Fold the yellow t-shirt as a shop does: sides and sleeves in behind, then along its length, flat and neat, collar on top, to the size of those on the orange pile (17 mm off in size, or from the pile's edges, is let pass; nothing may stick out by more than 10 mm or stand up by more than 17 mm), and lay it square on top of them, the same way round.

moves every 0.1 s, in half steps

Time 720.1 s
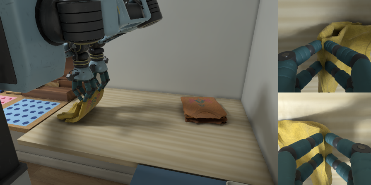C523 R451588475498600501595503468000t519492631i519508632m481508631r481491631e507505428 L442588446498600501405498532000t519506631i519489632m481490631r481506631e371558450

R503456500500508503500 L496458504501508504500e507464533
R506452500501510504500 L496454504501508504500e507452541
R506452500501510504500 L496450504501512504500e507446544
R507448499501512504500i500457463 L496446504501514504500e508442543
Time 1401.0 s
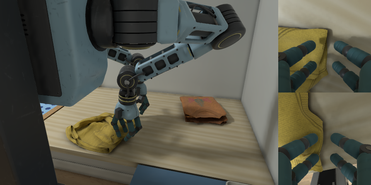C523 R488609406492599506580510441018t518483631i519517631m481517631r481483631e558516392 L496609453495600499599505514026t518521631i519479631m481480631r481520631e430523437

R496508507e504518490 L490508498
R497510508e503522489 L489510497
R497514508501500501500e501518493 L490514496
R496518507e499524493 L490516496
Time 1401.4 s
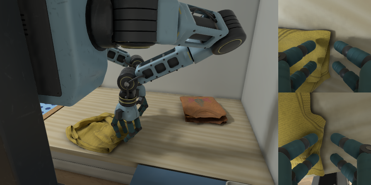C523 R488611407491599507580511441018t518483631i519517631m481517631r481483631e558519391 L495611453495600499599505514026t518521631i519479631m481480631r481520631e430524438

R496520504e502524490 L494518497e499522496
R496518501501500501500e502524490 L496518499e500524492
R497518500 L496518499
R497516500 L496516499
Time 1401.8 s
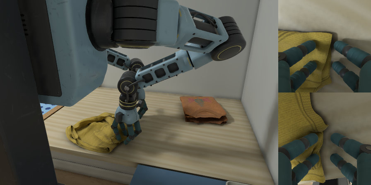C523 R488614408490599507580512441018t518483631i519517631m481517631r481483631e558523390 L494615453495600499599505514026t518521631i519479631m481480631r481520631e429527437

R499514499 L497512497
R499510499t500505500i500495500m500494500r500506500 L499510499t500495500i500505500m500505500r500495500
R497506500 L496506499
R494502500t500505500i500494500m500494500 L493502499t500495500i500505500m500505500r500495500
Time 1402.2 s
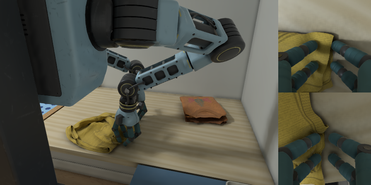C523 R487616408490599507580512441010t518487631i519513631m481512631r481487631e558525390 L494616453495600499599505514018t518517631i519482631m481483631r481517631e430529436

R493500501t500505500i500494500m500494500r500506500 L490500498t500494500i500505500m500505500r500495500
R493500501t500505500i500494500m500494500r500506500 L490502498t500495500i500505500m500505500r500495500
R494500503t500505500i500494500m500494500r500506500 L490502498t500494500i500505500m500505500r500495500
R496500501t500505500i500494500m500494500r500506500 L492500497t500494500i500505500m500505500r500495500
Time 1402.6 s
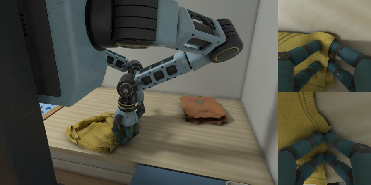C523 R487616409490599507580512441000t518493631i519507632m481507632r481493632e557525390 L493616453495600499599505514007t518510631i519487631m481488631r481512631e429528437

R496500501t500505500i500494500m500494500r500506500 L490502498t500494500i500505500m500505500r500495500
Rt500506500i500494499m500494499r500507499 L490502498t500494500i500505500m500505500r500495500
Rt500505499i500495498m500495498r500505498 Lt500494500i500505500m500505500r500495500
R497502500t500514493i500478489m500477488r500521489 L493502499t500493499i500506500m500505500r500495500
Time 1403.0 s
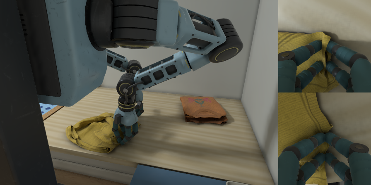C523 R486616409490599507580512441000t518494633i519507633m481506633r481494633e557525391 L492616452495600499599505514000t518506632i519490632m481491632r481508632e427528438

Rt500524484i500463473m500463473r500536474 Lt500498498i500502499m500506499r500493499
Rt500531477i500455460m500455460r500544461 Lt500499498m500507499r500492499
Lt500491496i500511495m500510495r500489495
Rt500529479 Lt500479490i500527485m500527484r500473483
Lt500470481i500540471m500539469r500460468
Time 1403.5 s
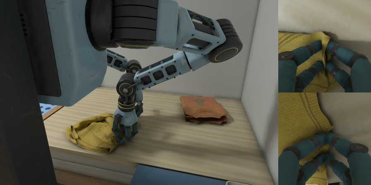C523 R486616409490599507580512441000t518497631i519506633m481504632r481495632e557525391 L492616452495600499599505514000t518506632i519490632m481492632r481508633e427528438

R497500500 Lt500468477i500544464m500543463r500457462
R497498500 L496498499
R497494500 L496494499
R499486501 L496486501
R500478503 L497478503
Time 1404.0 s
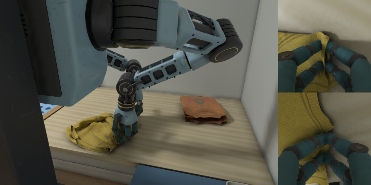C523 R486615409490599507580512441000t518497631i519506633m481504632r481495632e557525391 L492615452495600499599505514000t518505632i519490632m481492632r481507632e427527439

R500472506 L497470506
R500468508 L500466506
R500464511 L501464510
R501464513 L503464514
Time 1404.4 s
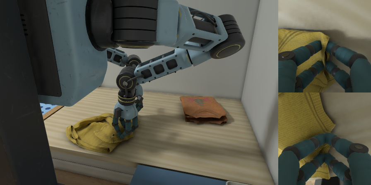C523 R486611410490599507580512441000t518497631i519506633m481504632r481495632e558522390 L492611454495600499599505514000t518505632i519490632m481492632r481507632e426524440

R503466514 L501466516
R503472514 L503470514
R501480510 L501480510
hold
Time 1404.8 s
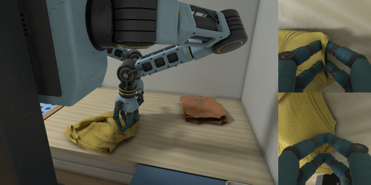C523 R487605413490599507580512441000t518497631i519506633m481504632r481495632e559519390 L493605457495600499599505514000t518505632i519490632m481492632r481507632e426522441

hold
Rt500498501i500499499m500501499r500500499
Ri500500499
Rt500498500m500501499r500499499
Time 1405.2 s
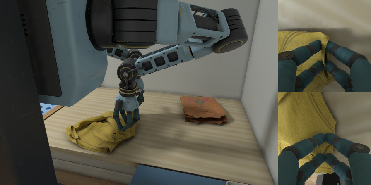C523 R487605413490599507580512441000t518494632i519508633m481507632r481493632e559519390 L493605457495600499599505514000t518505632i519490632m481492632r481507632e426522441

Rt500502498i500494496m500495496r500505497 L497498497
Rt500504497i500492495m500493496r500508496
Rt500503498i500493497m500494497r500506497
Ri500494497
hold
Rm500495498
Ri500495498
hold
Rr500505498
Rt500502499
Rm500496498
Rr500504498
hold
hold
Ri500496498
hold
Rr500504498
hold
Rt500502499m500496498
hold
hold
hold
Ri500496498
hold
Rt500501499m500497498
Rr500503498
hold
hold
hold
hold
hold
hold
hold
hold
hold
hold
hold
hold
hold
hold
hold
hold
Rt500502499
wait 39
Ri500497498
hold
hold
hold
hold
hold
hold
hold
hold
hold
hold
hold
hold
hold
hold
hold
hold
hold
hold
hold
hold
hold
hold
hold
R499500499t500501500i500497499m500498499r500502499
R500500500500498497500t500494501i500504500m500505500r500495500
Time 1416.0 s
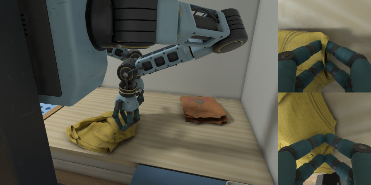C523 R487605413490599507580512441000t518494630i519507630m481507630r481493630e559519390 L493605457495600499599505514000t518505632i519490632m481492632r481507632e426521441

R503502500500496497500t500486501i500514501m500514501r500486501
R504502501499494496500t500483501i500517501m500518501r500483501
R506504503497494497500t500488500m500513500
R506506503497492497500t500495500i500506500m500506500r500494500
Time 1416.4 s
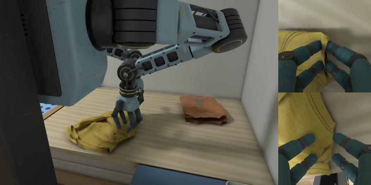C523 R488605414492599506582510444028t518477631i519521632m481522631r481478631e559518390 L493605457495600499599505514000t518505632i519490632m481492632r481507632e426521441

R506510503499492496500
R507514501497492494500t500501500
R504518501497492494500i500499500m500499500r500501500
R504522501496490493500t500501500
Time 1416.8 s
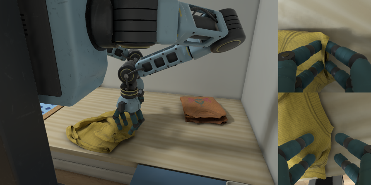C523 R490608414494600504585507448030t518477631i519523631m481523631r481477631e558519391 L493605457495600499599505514000t518505632i519490632m481492632r481507632e426521441

R501526501497490494500t500501500
R500528500497492494500i500497499m500498499r500502499e484506521
R500528500499494496500t500507498i500488496m500488496r500512496
R499524499499496496500t500512496i500479492m500480493r500520493
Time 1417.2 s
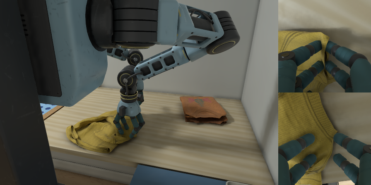C523 R490612415497600502588504452023t518479630i519519630m481520630r481481630e556520395 L493605457495600499599505514000t518505632i519490632m481492632r481507632e426522441

R499520499t500512496i500481493m500481493r500519493
R499516499t500506498i500491497m500491497r500509497
R499514499t500501501i500500501m500500501r500500501
R497512500t500502501i500499501m500497500r500503500
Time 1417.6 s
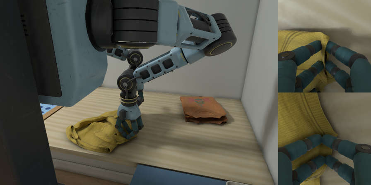C523 R491616415498600501588502453000t518489627i519504626m481507626r481493626e555522396 L493605457495600499599505514000t518505632i519490632m481492632r481507632e426522441

Rt500511496i500486493m500483492r500517492
Rt500521489i500472481m500470480r500530480
R496500499t500522487i500471478m500469477r500531477
R494500500m500469476r500531476
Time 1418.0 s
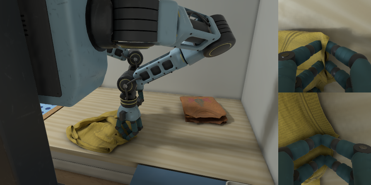C523 R490617415498600501588503453000t518492628i519501625m481505627r481495627e554522396 L493605457495600499599505514000t518505632i519490632m481492632r481507632e426522441

hold
hold
R494498500
hold
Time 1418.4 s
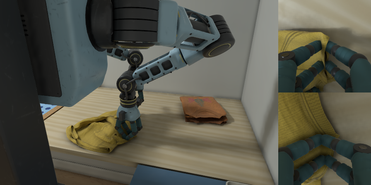C523 R490617415498600501588503453000t518492628i519501625m481505627r481495627e554523396 L493605457495600499599505514000t518505632i519490632m481492632r481507632e426522441

hold
R497500500
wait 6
R499496499
R499490499
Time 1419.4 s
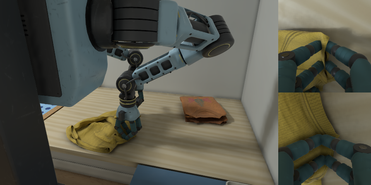C523 R490617415498600502588503453000t518492628i519501625m481505627r481495627e554523397 L493605457495600499599505514000t518505632i519490632m481492632r481507632e426522441

R497484500
R497478500
R499472501
R500468503
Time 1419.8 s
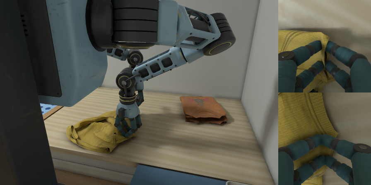C523 R490614416498600502588503453000t518492628i519501625m481505627r481495627e554521396 L493605457495600499599505514000t518505632i519490632m481492632r481507632e426522441

R503464506
R504464507
R504464510
R504468510t500498504i500506506m500504505r500496505
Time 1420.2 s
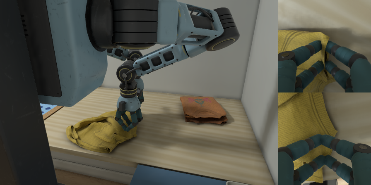C523 R491607417498600502588503453000t518492628i519501625m481505627r481495627e556518395 L493605457495600499599505514000t518505632i519490632m481492632r481507632e426522441

R501478507
Rt500500502i500504504m500502503r500498503
Rt500504500i500499502m500497501r500503501
Rt500505500m500496500
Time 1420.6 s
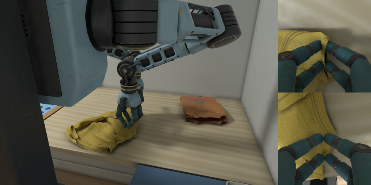C523 R491605418498600502588503453000t518491631i519506631m481508631r481492631e557516394 L493605457495600499599505514000t518505632i519490632m481492632r481507632e426522441

Ri500498499m500497499r500503499
Rt500510495i500485492m500485492r500515492
Rt500504498i500493497m500493497r500507497
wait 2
R496498496500502500500t500500499i500498499m500498499r500502499
R494498491500504500500t500491500i500508500m500508500r500492500
